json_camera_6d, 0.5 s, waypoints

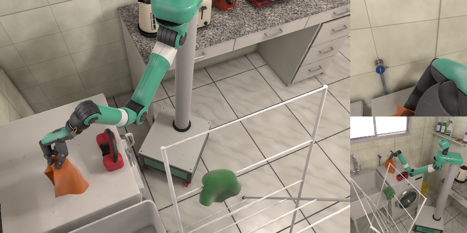R -471 184 1077, -13 91 38, -98 -18 9, 0, tips 24 39 153, 26 61 154, 9 56 79. Camera 2288, 0 -56 -83
{"arm": {"position": [-0.471, 0.184, 1.077], "rotation": [-0.150, 0.363, -0.920, -0.980, -0.179, 0.089], "gripper": 0.000, "thumb": [0.024, 0.039, 0.153], "index": [0.026, 0.061, 0.154], "middle": [0.009, 0.056, 0.079]}}

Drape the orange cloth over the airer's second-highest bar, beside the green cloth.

{"arm": {"position": [-0.457, 0.157, 1.049], "rotation": [-0.106, 0.304, -0.947, -0.986, -0.155, 0.061], "gripper": 0.000, "thumb": [0.025, 0.072, 0.140], "index": [0.032, 0.030, 0.138], "middle": [0.009, 0.056, 0.079]}}
